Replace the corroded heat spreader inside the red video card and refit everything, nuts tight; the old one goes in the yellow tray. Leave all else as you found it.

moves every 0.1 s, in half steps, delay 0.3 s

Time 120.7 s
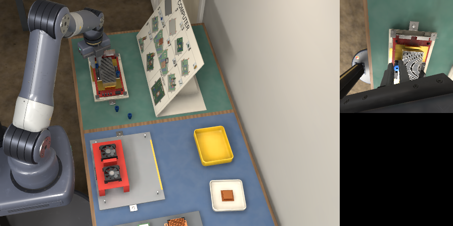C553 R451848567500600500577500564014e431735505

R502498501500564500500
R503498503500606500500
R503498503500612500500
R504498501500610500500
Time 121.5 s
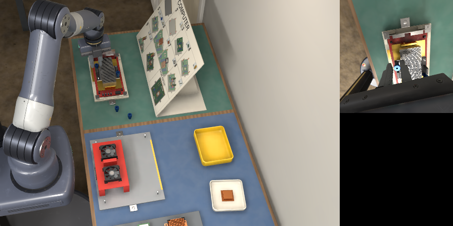C553 R451848567500600500597500524020e431735506

R503498497501604498500
R501498498501564498500
R499498498502522501500
R501498498
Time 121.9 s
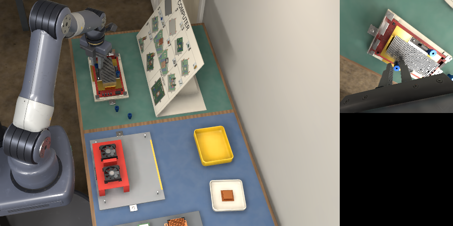C553 R452849567500600500588500452020e432735506

R501498498500500500500
hold
hold
R498500499500452500491
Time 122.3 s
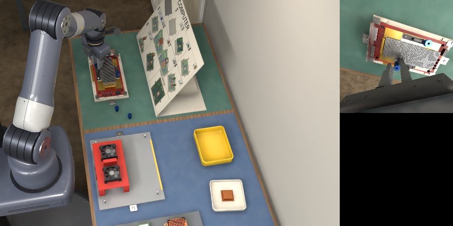C553 R453848567500600501571500429020e432735505

R496500499500406500500
R496498499500390500500
R496498499500388500500
R494498498500388500496
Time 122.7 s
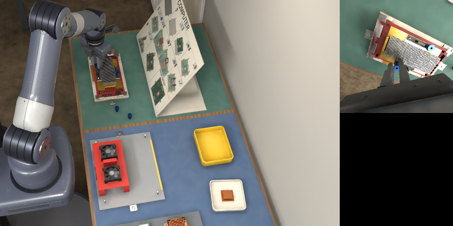C553 R452848567500600500586500448014e432735505

R495498496500388500500
R495498496500390500500
R495498495500388500500
R497498495500388500500
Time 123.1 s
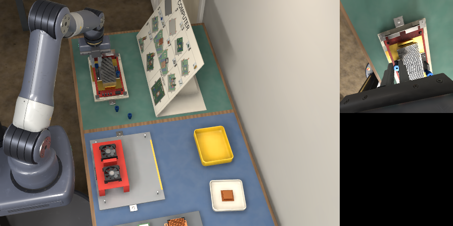C553 R451848567500600500598500520014e431735505

R497498495500404500510
R499498498500486500506
R502500501500572500500
R503500503500610500500
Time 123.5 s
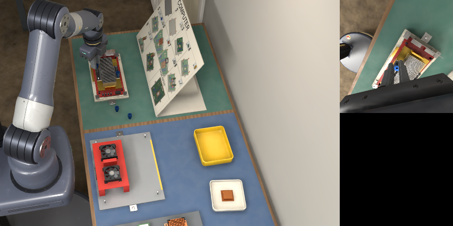C553 R451848566500600500542500591014e431735505

R504498501500616500500
R504498499500618500500
R504500499500620500500
R504500499500618500500
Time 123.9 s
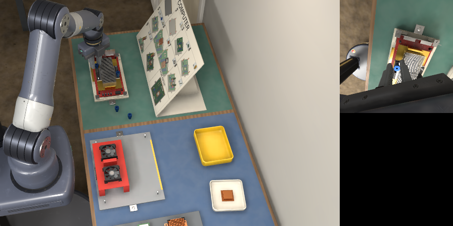C553 R451848567500600500581500559020e431735505

R505498497500618500500
R505498495502618501500
R503498497502602501491
R501498498500520500500
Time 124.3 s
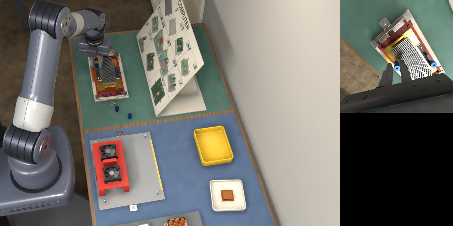C553 R452849567500600500596500474020e431735506

R496498499500428500500
R496498501500388500500
R494498498500382500500
R494498498500382500497
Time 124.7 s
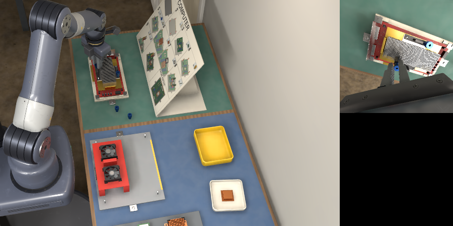C553 R452848567500600500580500439013e432735505

R495498496500382500497
R495498496500382500497
R495498495500382500497
R496498493500382500500
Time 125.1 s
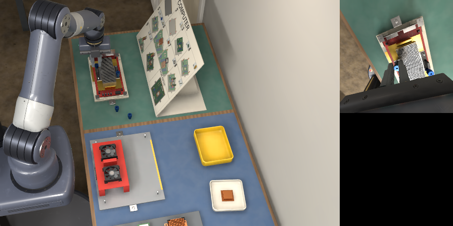C553 R451848567500600500597500524013e431735506

R498498493500398500507
R499498498500480500500
R502498501500570500500
R503500503500612500500
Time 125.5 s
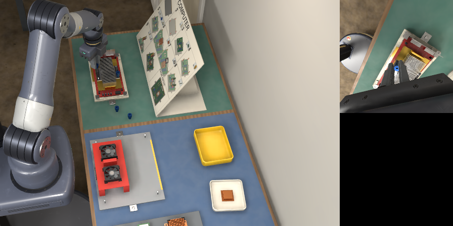C553 R450848566500600500544500590013e431735505

R504500501500618500500
R504500499500618500500
R504498499500616500500
R504498499500618500500
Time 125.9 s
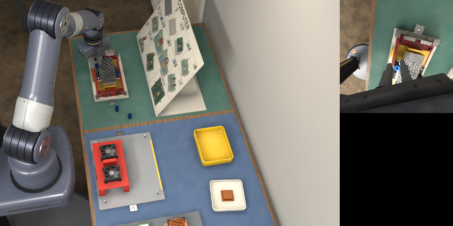C553 R451849567500600500581500559020e431735505

R505498497500618500500
R505498497500618500500
R503498497501602498491
R501498498501520498500
